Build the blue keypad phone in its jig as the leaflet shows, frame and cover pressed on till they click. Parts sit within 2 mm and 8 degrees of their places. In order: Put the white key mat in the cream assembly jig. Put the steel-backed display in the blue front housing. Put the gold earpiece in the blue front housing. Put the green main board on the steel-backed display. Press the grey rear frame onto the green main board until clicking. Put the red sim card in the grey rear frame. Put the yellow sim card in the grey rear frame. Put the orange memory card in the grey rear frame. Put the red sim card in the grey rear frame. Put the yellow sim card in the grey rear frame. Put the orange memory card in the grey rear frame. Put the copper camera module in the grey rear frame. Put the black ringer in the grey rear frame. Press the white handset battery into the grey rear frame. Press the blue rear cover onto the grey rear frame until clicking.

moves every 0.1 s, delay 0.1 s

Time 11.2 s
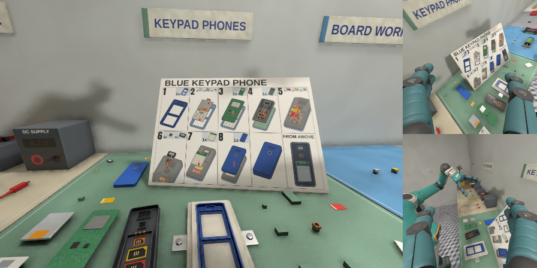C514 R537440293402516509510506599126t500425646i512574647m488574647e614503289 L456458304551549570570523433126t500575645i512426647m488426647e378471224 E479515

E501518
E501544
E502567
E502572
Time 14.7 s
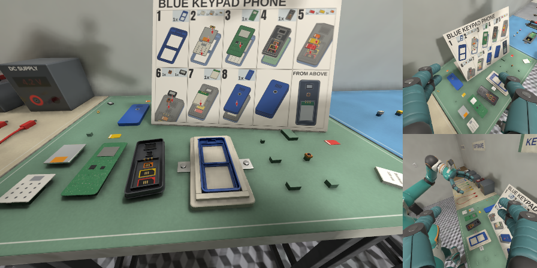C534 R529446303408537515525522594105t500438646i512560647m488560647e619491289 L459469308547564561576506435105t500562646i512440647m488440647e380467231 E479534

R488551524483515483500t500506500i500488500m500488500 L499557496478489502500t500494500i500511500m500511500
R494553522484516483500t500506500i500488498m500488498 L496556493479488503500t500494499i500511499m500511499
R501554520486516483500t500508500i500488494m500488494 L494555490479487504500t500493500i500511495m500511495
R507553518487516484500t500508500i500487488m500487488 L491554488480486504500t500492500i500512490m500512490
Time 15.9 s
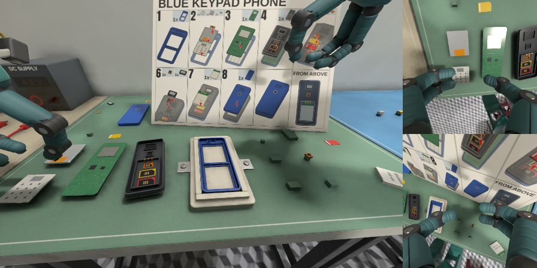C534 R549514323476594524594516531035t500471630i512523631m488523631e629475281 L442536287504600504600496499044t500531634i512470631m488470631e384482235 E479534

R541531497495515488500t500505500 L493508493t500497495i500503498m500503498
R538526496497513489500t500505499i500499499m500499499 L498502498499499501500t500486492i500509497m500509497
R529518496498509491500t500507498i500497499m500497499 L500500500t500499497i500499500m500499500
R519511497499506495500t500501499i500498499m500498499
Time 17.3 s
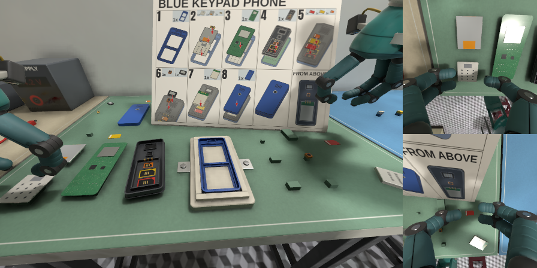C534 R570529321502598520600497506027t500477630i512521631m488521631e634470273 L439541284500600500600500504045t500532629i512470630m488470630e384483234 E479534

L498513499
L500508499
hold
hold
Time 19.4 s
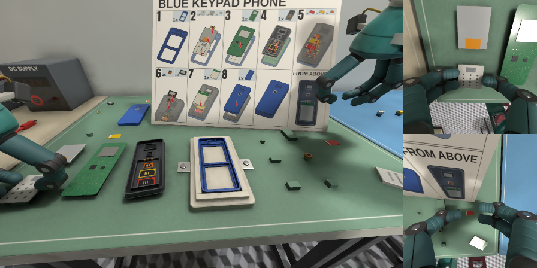C534 R570529321502598520600497506027t500477630i512521631m488521631e634470273 L438546283500600500600500504035t500528629i512475631m488475631e384486233 E479534

L501486500501500500500
L508481500506500500500
L519479499512500501500
L534477500517499500500
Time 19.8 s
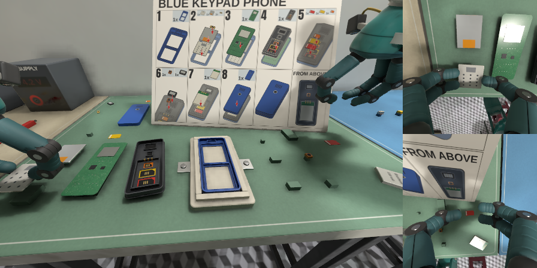C534 R570529321502598520600497506027t500477630i512521631m488521631e635470273 L440540284500600504600500504035t500528629i512476631m488475631e383484233 E479534

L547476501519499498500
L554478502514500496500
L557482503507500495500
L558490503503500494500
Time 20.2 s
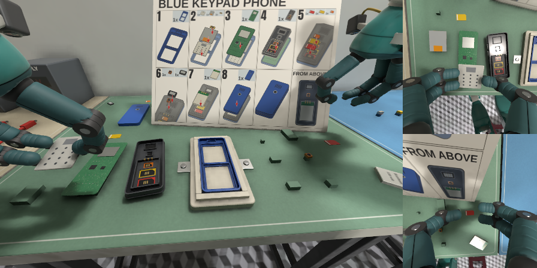C534 R570529321502598520600497506027t500477630i512521631m488521631e635470273 L459530285502596528600496505035t500528629i512476631m488475631e389484241 E479534

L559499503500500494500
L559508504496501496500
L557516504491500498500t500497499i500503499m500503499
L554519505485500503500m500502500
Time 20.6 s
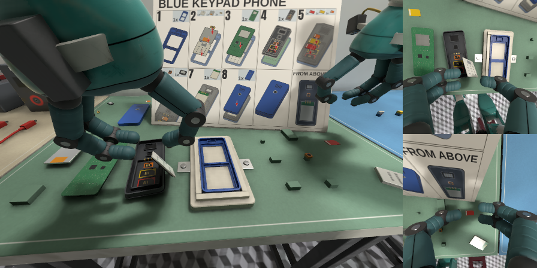C534 R570529321502598520600497506027t500477630i512521631m488521631e635470273 L488530287510596526599489505030t500525628i512478630m488478630e408488257 E479534

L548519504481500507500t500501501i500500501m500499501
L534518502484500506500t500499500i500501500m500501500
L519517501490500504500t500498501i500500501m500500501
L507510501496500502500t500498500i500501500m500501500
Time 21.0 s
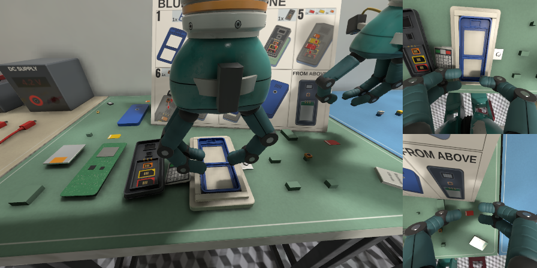C534 R570529321502598520600497506027t500477630i512521631m488521631e634470273 L506539288502600502600498507028t500524629i512479630m488479630e432490267 E479534

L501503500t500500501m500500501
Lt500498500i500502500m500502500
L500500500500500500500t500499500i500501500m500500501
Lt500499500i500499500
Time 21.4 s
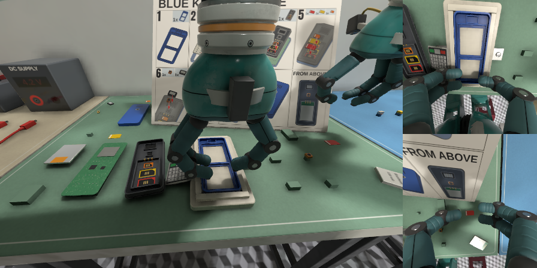C534 R570529321502598520600497506027t500477630i512521631m488521631e635470273 L507540288500600500600500507026t500522629i512480630m488479631e435491268 E479534

Li500499500
hold
Lm500500499
Lt500501500i500499500m500499499
L499496500500503500500t500509501i500491500m500491500
L498490501500508499500t500512502i500489500m500489500
L495489502501517497500
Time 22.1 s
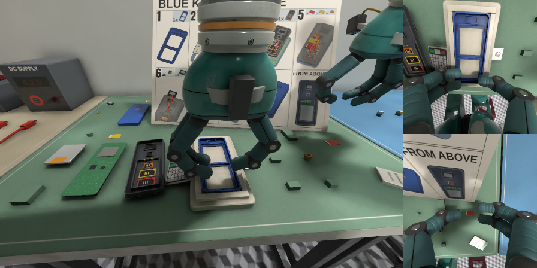C534 R570529321502598520600497506027t500477630i512521631m488521631e634470273 L507540288500600500600500505029t500524629i512477631m488478631e435490268 E479534

L490492502501528495500t500505500
L485495503502535494500
L483497504504538494500t500500499
L483500504505540494500
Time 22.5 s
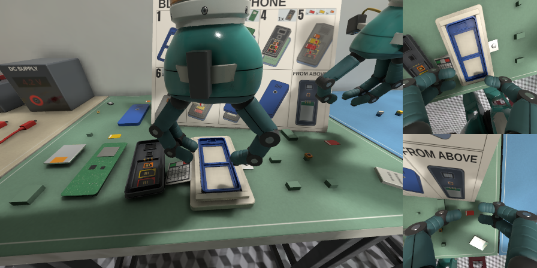C534 R570529321502598520600497506027t500477630i512521631m488521631e634470273 L503536289507600501594494468047t500533630i512469631m488469631e428487267 E479534

L483503505505540494500
L483507505506540495500
L484509504507540495500
L486509503507537495500
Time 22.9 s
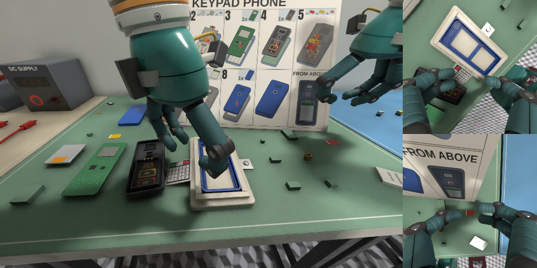C534 R570529321502598520600497506027t500477630i512521631m488521631e634470273 L495537291516599502558492419047t500533630i512468631m488469631e417487263 E479534

L488508503507532495500
L491506502506525496500
L494504501504518498500
L497502501502510499500
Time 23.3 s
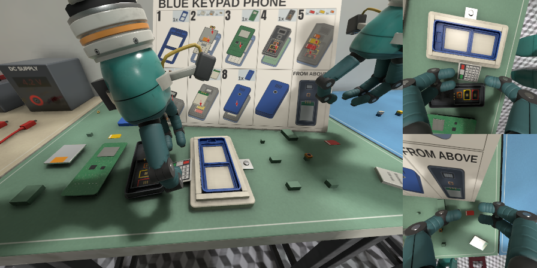C534 R570529321502598520600497506027t500477630i512521631m488521631e635470273 L490540292523597503518498402047t500533630i512468631m488469631e409488258 E479534

L498501501
L499500500500501500500
L500500500
hold
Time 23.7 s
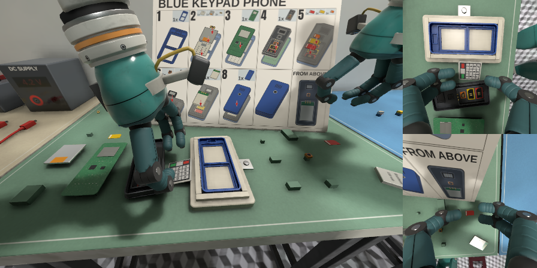C534 R570529321502598520600497506027t500477630i512521631m488521631e634470273 L489541292525597502504501400047t500533630i512468631m488469631e408488258 E479534

hold
hold
L503506501
L505513501
L504515501
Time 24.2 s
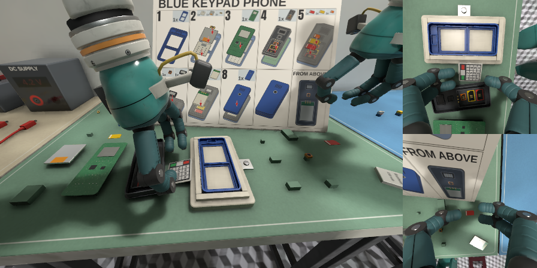C534 R570529321502598520600497506027t500477630i512521631m488521631e635470273 L490542293525597502504501400047t500533630i512468631m488469631e409488258 E479534

L503513501501500499500e502511497
L501507500e501509497
L500502500
hold
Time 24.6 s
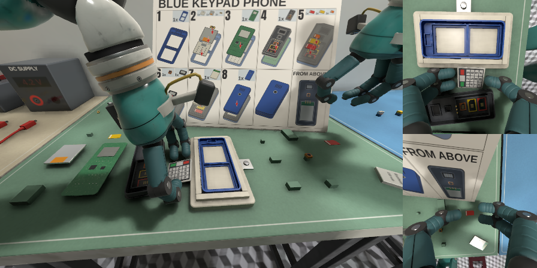C534 R570529321502598520600497506027t500477630i512521631m488521631e635470273 L491547293526597503504502400047t500533630i512469630m488469631e410492257 E479534

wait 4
Lt500492500i500505500m500505500
Lt500491500
Lt500493499i500505500m500505500
Lt500501499i500501500m500501500
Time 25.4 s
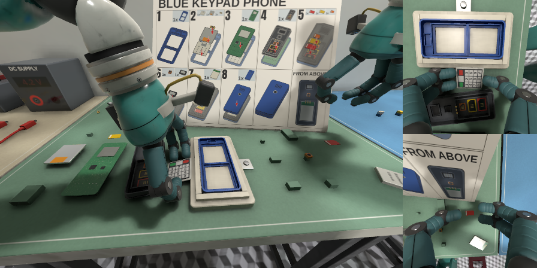C534 R570529321502598520600497506027t500477630i512521631m488521631e634470273 L491547293526597503504502400040t500528630i512471630m488471631e410492257 E479534

Lt500499498i500502499m500502499
Lt500498499
Lt500497499i500502499m500502499
hold
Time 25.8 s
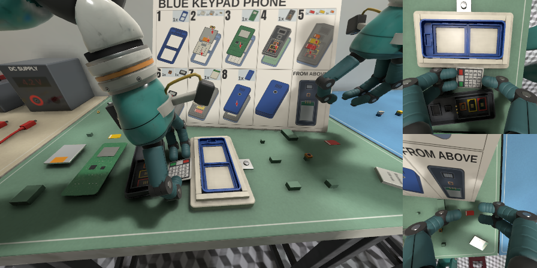C534 R570529321502598520600497506027t500477630i512521631m488521631e634470273 L491547293526597503504502400039t500528629i512472630m488472630e410492257 E479534

hold
L501500500
L501498500
L501497500
L502495500
L502493500
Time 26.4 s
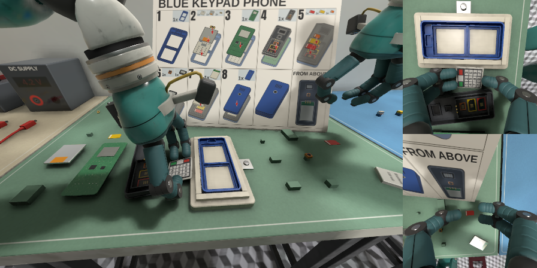C534 R570529321502598520600497506027t500477630i512521631m488521631e635470273 L491546293526597503504502400039t500528629i512472630m488472630e410492257 E479534

L502491500
L501489500
L501487501
L501486501
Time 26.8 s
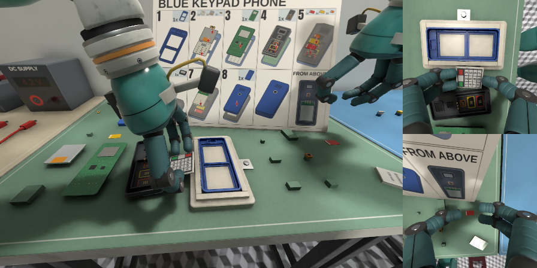C534 R570529321502598520600497506027t500477630i512521631m488521631e634470273 L492543293526597503504502400039t500528629i512472630m488472630e411490258 E479534

L501486500
L500491500
hold
hold
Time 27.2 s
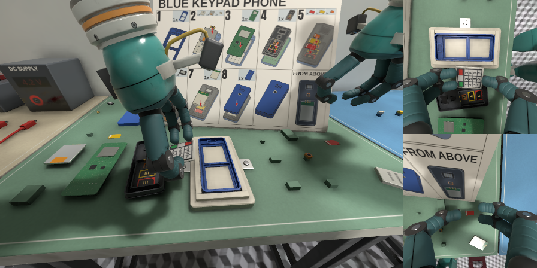C534 R570529321502598520600497506027t500477630i512521631m488521631e634470273 L492537293525597503504502400039t500528629i512472630m488472630e411487259 E479534

hold
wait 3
R495498499499505504500t500492500i500508500m500508500 L499499500500499499500
R489497498497512508500t500490501i500510500m500510500 L498498500501497497500
R482496496494519512500 L497496500501496494500
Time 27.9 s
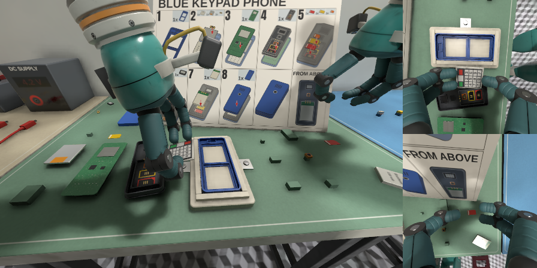C534 R569529321500598520600499503030t500476630i512523631m488523631e634471273 L492537293526597503505502400039t500528629i512472630m488472630e410487259 E479534

R476494494492525515500t500496500i500504500m500504500 L496494501502495491500
R471493494489529518500 L494493501502493489500
R469492494487531519500 L493492501502492487500
R468492493484532518500 L493492501502492486500
